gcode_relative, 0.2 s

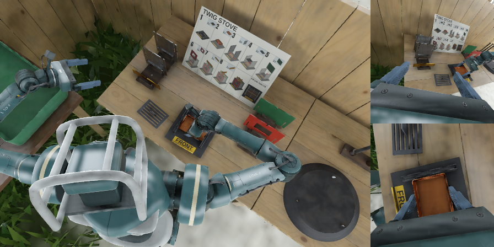R 357 -172 30, 15 34 -93, 92 -39 1, 79. L 431 229 275, 54 -70 -47, -74 -66 14, 110. Base. Camera 7 -188 1122, 31 4 -95, 15 -99 1

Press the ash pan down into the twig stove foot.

T1 G91 G1 X-0.6 Y-0.1 Z1.4 A0.2 B-0.4 C0.0 S91.5
